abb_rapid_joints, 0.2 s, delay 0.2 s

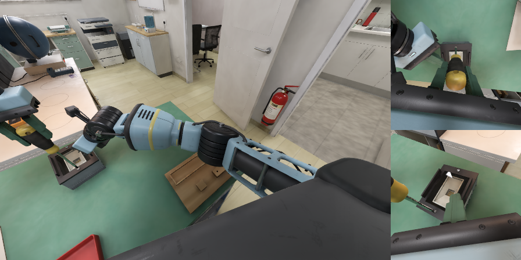R joints 92 -14 -72 59 -120 47 2, 560 275 118, 32 71 -63, 91 -41 -1, 0. L joints 133 52 -98 96 -76 98 -120, 505 305 237, 0 0 -100, -28 96 1, 33. Torso joints 446. Base. Head -18 47. Camera 167 -24 499, 65 -21 -73, -31 -95 0
T_ROB_R: MoveAbsJ [91.9,-13.7,-72.4,58.7,-120.0,46.7,2.3], vmax, fine, tool0;
T_ROB_R: g_MoveTo 0.0;
T_ROB_L: MoveAbsJ [132.7,51.6,-97.7,95.8,-76.4,97.7,-119.7], vmax, fine, tool0;
T_ROB_L: g_MoveTo 33.0;
Set_torso [446.0];
Set_base [0.0,0.0,0.0];
Set_head [-17.9,46.7];

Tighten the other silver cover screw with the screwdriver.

T_ROB_R: MoveAbsJ [92.1,-13.6,-72.3,59.0,-120.1,46.9,2.5], vmax, fine, tool0;
T_ROB_R: g_MoveTo 0.4;
T_ROB_L: MoveAbsJ [136.1,51.8,-101.7,96.0,-74.4,96.1,-68.2], vmax, fine, tool0;
T_ROB_L: g_MoveTo 0.2;
Set_torso [444.5];
Set_head [-17.7,46.8];
